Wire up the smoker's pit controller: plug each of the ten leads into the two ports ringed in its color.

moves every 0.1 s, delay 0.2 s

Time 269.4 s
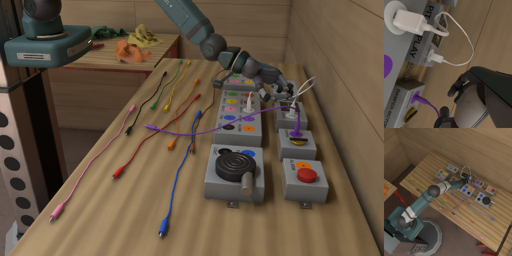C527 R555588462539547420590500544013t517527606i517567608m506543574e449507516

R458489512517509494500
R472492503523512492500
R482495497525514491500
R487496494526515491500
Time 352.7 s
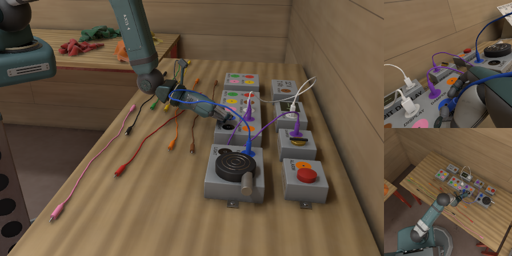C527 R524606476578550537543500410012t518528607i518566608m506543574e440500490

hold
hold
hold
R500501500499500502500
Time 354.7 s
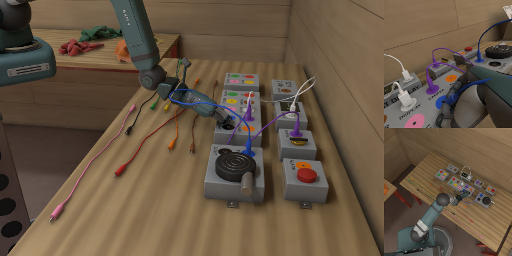C527 R523608476572559537546500411004t518533607i518560608m506543574e439498490

Rt500502498i500496498m500500499
Rt501506497i501493496m500500497
Rt501508496i502491495
Rm500500497
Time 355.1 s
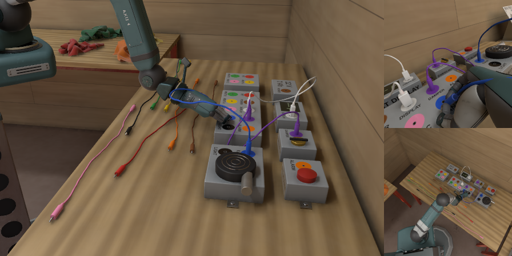C527 R523608476572559537546500411002t518533606i518557608m506543573e439498490

Rt501508497i501492496m500500497
R499498499m500500497
R498495499m500500497
R497492499t501508496m500500497
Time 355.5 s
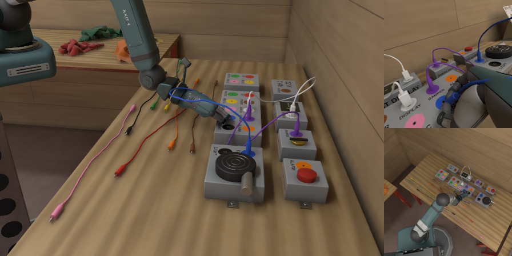C527 R523608476572559537546500411000t518534606i519556608m506544569e439498490

R497489498i502491495m500500497
R496487498m500500497
R495487498500500500500
R496488498m500501498
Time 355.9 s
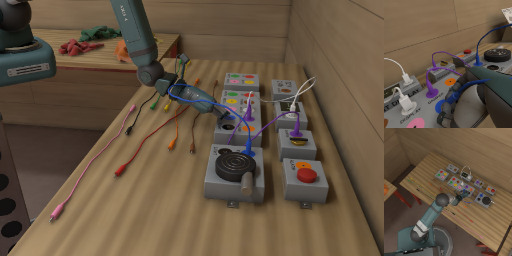C527 R522604475572559537545500411000t518535606i519556608m506544565e437496490

R498493499500500500500
hold
R500500500
hold
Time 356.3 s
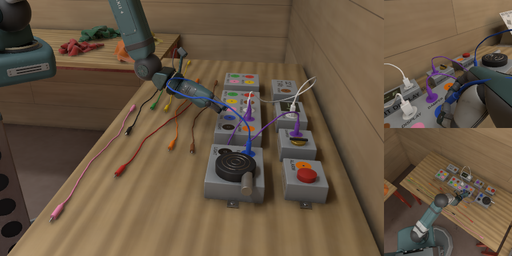C527 R521600474572559536545500411000t518535606i519556608m506545563e434492491

hold
R496500491496499503500
R491500481491498506500
R486500470485497509500
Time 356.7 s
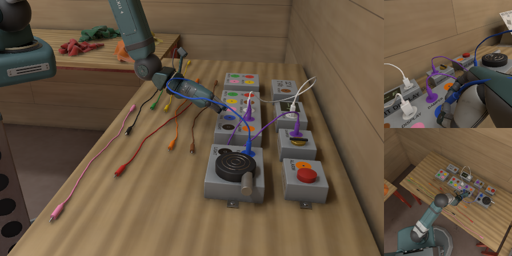C527 R521601474572559536545500411000t518535606i519556608m506545563e434492491

R483501462481495512500
R480501454478494515500
R477501447477492518500
R475500444477491520500
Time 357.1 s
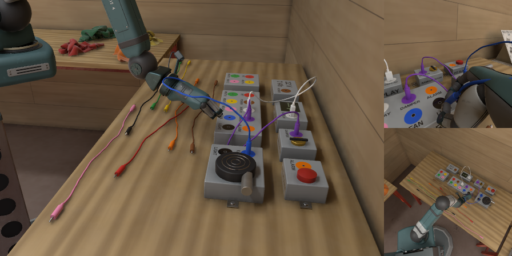C527 R514602460560576524551486415000t518535606i519556608m506545563e430489486

R474501443477490520500
R474501442479489520500
R474501441480489521500
R473499439482488521500
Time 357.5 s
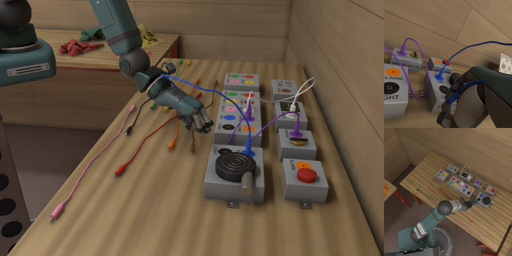C527 R503603436535594502567476430000t518535606i519556608m506545563e424486478

R472499438484489521500
R472499438486488521500
R472501439487488520500
R475507447489489517500
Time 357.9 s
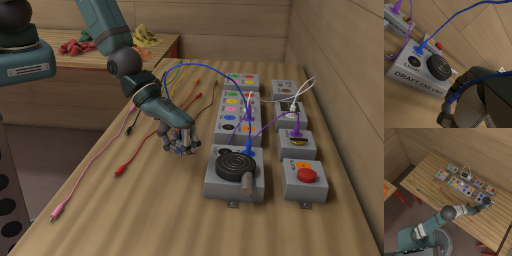C527 R492603410507598481584484448000t518535606i519556608m506545563e419487469

R480514457491490514500
R487518472494493509500
R492518485497497505500
R496512494499499502500
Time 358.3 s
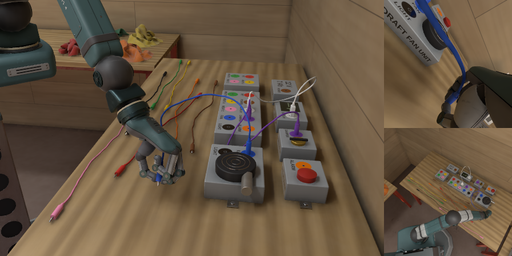C527 R482607389489594467593498463000t518535606i519556608m506545563e417493460

hold
hold
hold
hold
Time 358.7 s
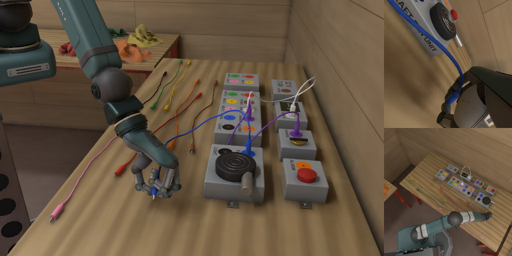C527 R481611387487593465594500465000t518535606i519556608m506545563e418497457

R500505500
R500510500
R500514500
R500515501
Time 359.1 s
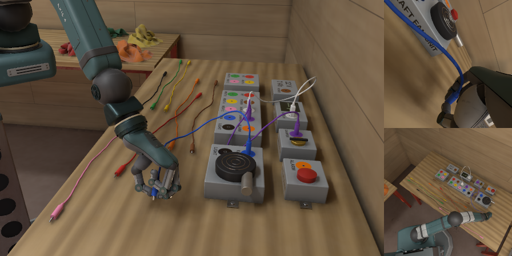C527 R480612387487593465594500465000t518535606i519556608m506545563e418498457

R501515502
R501514503
R501510503499499500500
R501505503t501506498i501493496
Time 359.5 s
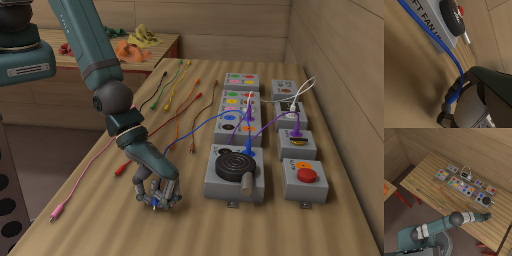C527 R481619387487593465594500465000t518535606i519556608m506545563e419502455

R500503502500500500500t500502500i500498499
R500502501t500499500i500501500
Rt500496501i500503500
Rt500495500i500505500
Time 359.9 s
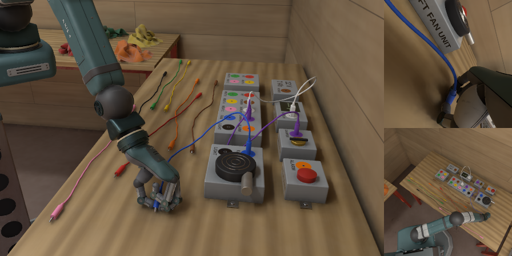C527 R481620388487593465594500466001t518534606i519556608m506545563e420503455

Rt500493500i499510500m500499505
Rt500496500i498510501m500500506
Rt500499500i498509500m500500506
R500500499t500502500i498505500m500500506
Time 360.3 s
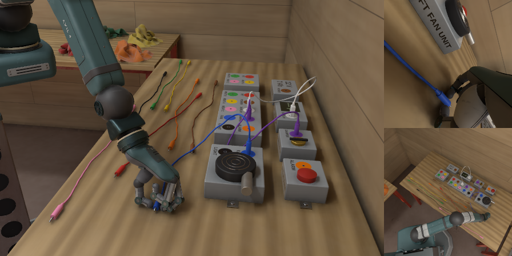C527 R481620388487593465594500466010t518528606i519563607m506544566e420503455

R500497499i498503501m500499505
R499492500t500501500i499502500
R497485504t500503499i500496499m500500501
R494480507t500500501i501496500m500500501
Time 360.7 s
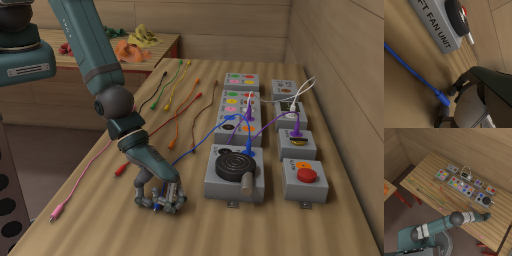C527 R481620388487593465594500466012t518529606i517569608m506543573e420503455

R492479510t500501500i500498500m500501500
R490480511t500505498i500496498m500500497
R491484510t500500499i500499500m499500500
R493488507t500502499i501496499m500500499
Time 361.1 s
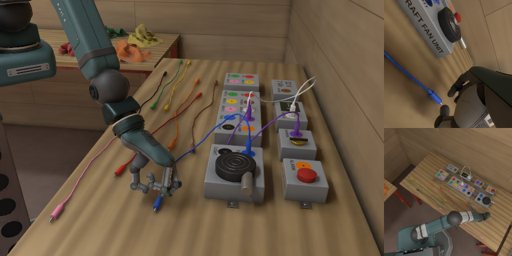C527 R478612391487593465594500466010t518530606i517566607m506544574e417496458

R496494503t500498501i500500501m500500502
Rt500497501
R500500500
hold
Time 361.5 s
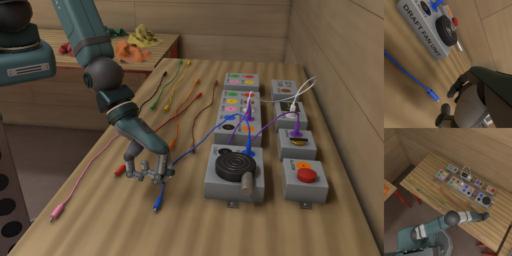C527 R476608394487593465594500466007t518531605i518564607m506543573e415491461

hold
hold
R503503499498497501500t500501500i500499500
R506507499495494501500t500504499i500496499m500500498
R509511498492492502500t500502500i500499500m500501500
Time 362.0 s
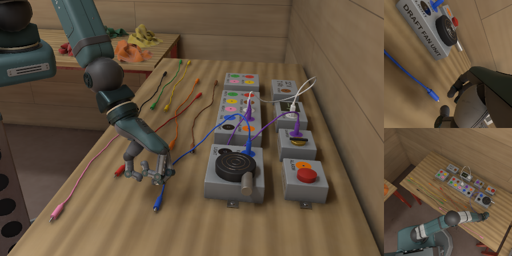C527 R476608394487593464594500466010t518529606i518565607m506543574e415491461

R510514498491491502500t500504499i500496499m500500498
R510516498492491502500t500499501i500501501m500500502
R509517499493492502500
R506516499495495501500m500500502
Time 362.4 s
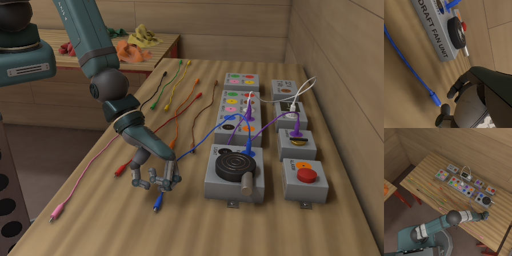C527 R480613393490588453597500478005t518532606i518562607m506544572e418495459

R502514500
R500511501
R500508500t500504500i500496500
Rt500502499i500498499m500500499
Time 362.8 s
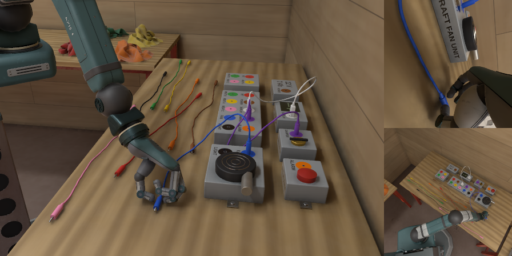C527 R482619392491585448599500483008t518531606i518563608m506543574e421500457

R500502500t501505498i501495498m500500497
Rt501508497i501493497
Rt501507497i501493497m500500497
R499501501496497501500t501506498m500500497
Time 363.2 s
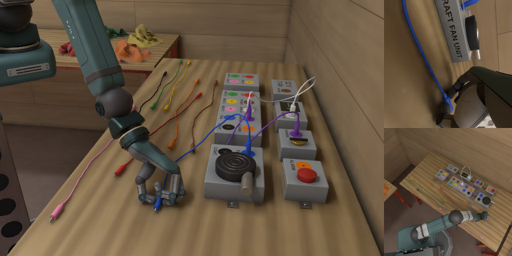C527 R482620392491585447599500483002t518534605i518560606m506543572e421502457

R500501501492494501500i501494498m500500497
R500501501487491501500m500500497
R499501501485490501500t500506497i501493497m500500497
R499501500485491501500t500507497m500500497
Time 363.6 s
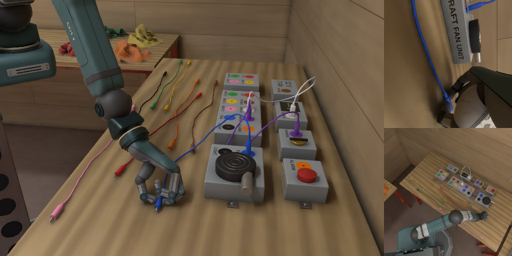C527 R482620392494580441599499489000t518536605i518559607m506543569e422502457

R499501500488493501500
R499500500493496501500t501507497i502492497m500500497
R499498499
R500493499
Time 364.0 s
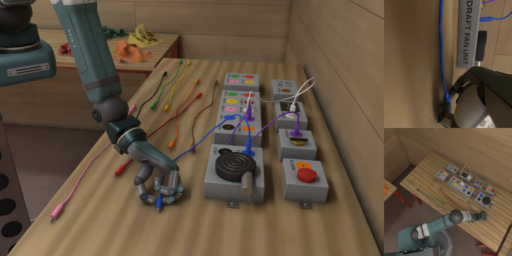C527 R482620392501567426600500501000t517536605i518559607m506543565e423504457

R499488499t500506497i500494496m500501499
R500483500t500503499i499496498
R500482500i500497498
R500487500m500501500
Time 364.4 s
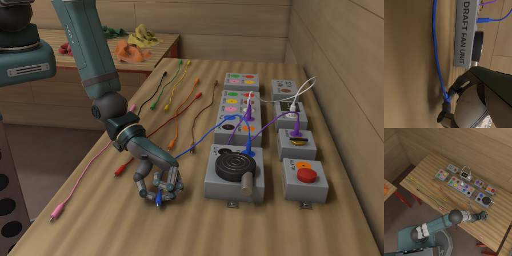C527 R482616391501567426600500501000t518536606i519559607m506544563e422502458

hold
hold
hold
R502489503501500499500
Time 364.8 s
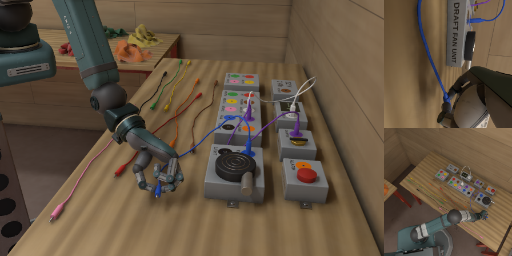C527 R482612391501567426600500501001t518536606i519559607m506545563e420498459

R504477507502500498500
R507465514503500497500
R511460522505501495500
R521466536509501492500
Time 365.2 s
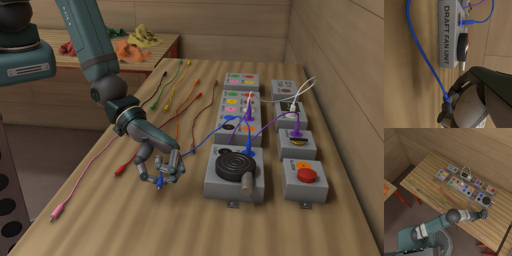C527 R483606393502568427600498501001t518536606i519559607m506545563e419495461

R528479549513501490500
R533489557515501488500
R533494559516502488500
R533495557519504487500t501505498i501495498
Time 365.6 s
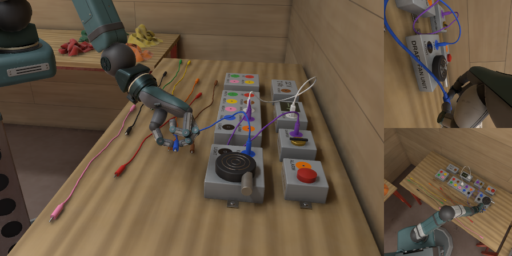C527 R493594410510577437599486498001t518536606i519559607m506545563e417484471

R532494553522507486500t501505497i501495497
R527494543524510485500t501506497i501494497
R521495533525512486500t501507496i501493496
R518495527526514486500t501508496
